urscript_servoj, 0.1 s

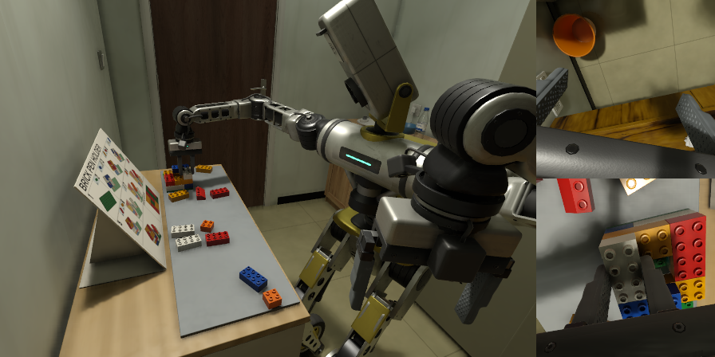R joints 63 95 -67 89 -88 86 -83, 329 -571 872, 0 0 -100, 97 -23 0, 30. L joints 129 59 -103 99 -66 107 -90, 399 300 1075, 0 0 -100, -75 66 0, 110. Torso joints 334. Base. Camera 677 380 1331, -55 -71 -43, -81 59 6
servoj([1.0927, 1.6648, -1.1632, 1.5503, -1.5284, 1.4989, -1.4506]) # right
rq_move(185) # right
servoj([2.2578, 1.0298, -1.8014, 1.7347, -1.1582, 1.8726, -1.5705]) # left
rq_move(0) # left
set_torso([0.334])
set_base([0.000, 0.000, 0.0000])

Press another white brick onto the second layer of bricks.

servoj([1.0904, 1.6659, -1.1665, 1.5530, -1.5283, 1.4930, -1.4490]) # right
rq_move(150) # right
set_base([0.000, 0.000, -0.0001])
